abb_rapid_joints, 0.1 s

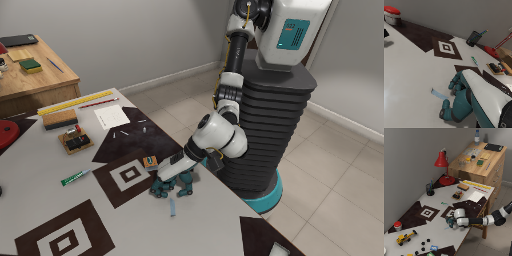R joints 41 6 70 -28 -85 77, 616 -370 28, 19 5 -98, 20 -98 -2, 16, tips 17 24 106, 17 66 106, 6 43 74, -9 40 66, -21 39 59. Torso joints 257. Camera 963 -333 547, -78 -1 -62, -7 100 7
MoveAbsJ [41.2,5.7,69.8,-27.8,-85.4,77.1], vmax, fine, tool0;
g_MoveTo 16.1;
Set_thumb [16.6,23.8,106.0];
Set_index [17.5,66.4,106.4];
Set_middle [6.1,43.4,73.7];
Set_ring [-9.5,40.4,65.6];
Set_little [-21.3,39.2,59.3];
Set_torso [256.7];

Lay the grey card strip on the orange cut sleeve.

MoveAbsJ [40.5,5.7,69.3,-27.7,-83.9,78.2], vmax, fine, tool0;
g_MoveTo 14.0;
Set_thumb [17.6,26.8,106.0];
Set_index [17.2,65.7,107.3];
Set_middle [6.1,43.5,75.2];
Set_ring [-10.5,40.4,66.3];
Set_little [-21.3,39.2,60.3];
